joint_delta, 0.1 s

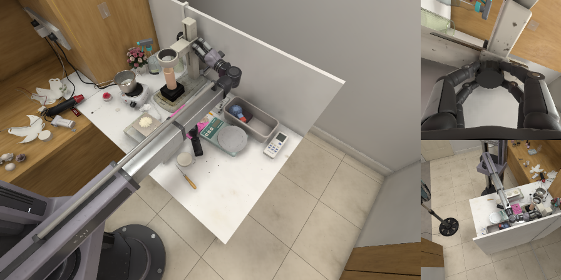R joints -45 218 220 93 -79 -113, 555 855 249, -57 82 6, -28 -26 93, 32, tips 20 -26 146, 18 23 145, -18 23 146, -18 -28 147. Torso joints 654. Camera 541 -26 886, 4 50 -87, 100 -8 0

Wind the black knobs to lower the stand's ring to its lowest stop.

R499499499485506291485t499507498i501494499m501488497r501508498
